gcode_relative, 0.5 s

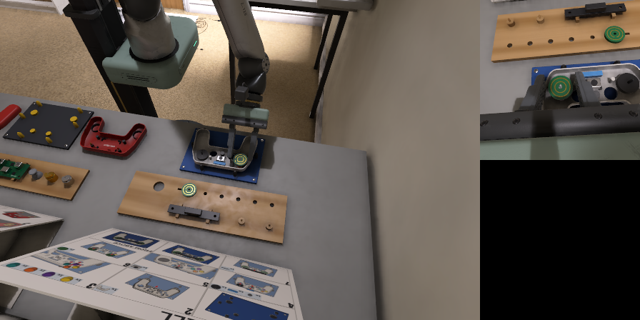R 410 -358 52, 0 -75 -67, -100 0 0, 42. Base. Camera 489 -742 615, -11 54 -83, 98 20 0

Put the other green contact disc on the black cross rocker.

G91 G1 X-54.9 Y-52.3 Z26.6 A0.3 B0.0 C-10.2 S47.8
